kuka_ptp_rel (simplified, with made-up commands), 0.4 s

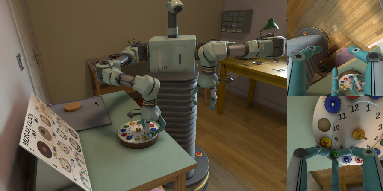R joints 86 18 -93 85 -126 104 42, 534 -55 838, 0 0 -100, -99 11 0, 30, tips 0 -24 132, 20 12 132, -20 11 132. L joints 103 45 -95 122 -114 108 69, 410 189 947, 0 0 -100, 90 44 0, 80, tips 0 48 147, 42 -24 147, -41 -24 146. Torso joints 298. Base. Camera 1308 112 1368, -89 -22 -39, -21 97 -6

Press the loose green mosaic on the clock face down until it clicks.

R: PTP_REL {A1 0.52, A2 0.02, A3 0.05, A4 -0.20, A5 0.33, A6 0.33, A7 -0.40}
R: GRIP(19.5)
R: SET_thumb({thumb_x 0.0, thumb_y 6.0, thumb_z 0.0})
R: SET_index({index_x -5.3, index_y -2.9, index_z 0.1})
R: SET_middle({middle_x 5.3, middle_y -2.9, middle_z 0.1})
L: GRIP(79.8)
